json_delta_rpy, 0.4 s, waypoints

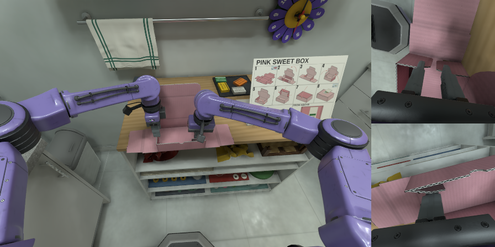R 511 -73 894, 8 10 -99, 0 99 10, 0. L 538 93 919, -6 -1 -100, 100 3 -6, 33. Base. Camera 122 -5 1441, 65 -3 -76, -5 -100 0

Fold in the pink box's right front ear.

{"right": {"position": {"x": -8.5, "y": 13.7, "z": -2.5}, "rotation": {"roll": 0.5, "pitch": -0.5, "yaw": 0.0}}, "left": {"position": {"x": 2.4, "y": 2.5, "z": -15.5}, "rotation": {"roll": 0.2, "pitch": 1.1, "yaw": -0.2}, "grip": 0.38}, "base": {"forward": -0.1, "left": 0.0, "turn_left": 0.0}}
